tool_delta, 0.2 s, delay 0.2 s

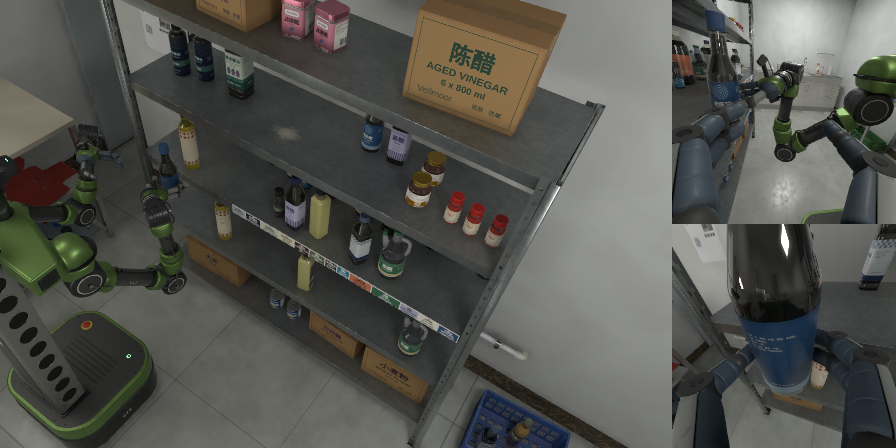R -512 1414 1434, 24 31 92, 97 0 -25, 55, tips 0 -37 145, 12 35 147, -12 35 146. L -735 1370 1440, 77 0 -64, -64 0 -77, 85, tips 0 51 145, 12 -51 147, -12 -51 147. Base. Camera 2442, 6 74 67, 100 -8 0

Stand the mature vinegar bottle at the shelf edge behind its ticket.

R488447462539500488485t500539485i500466490m500466489 L500500500500500500501t500500500i500500500m500500500 B500500500
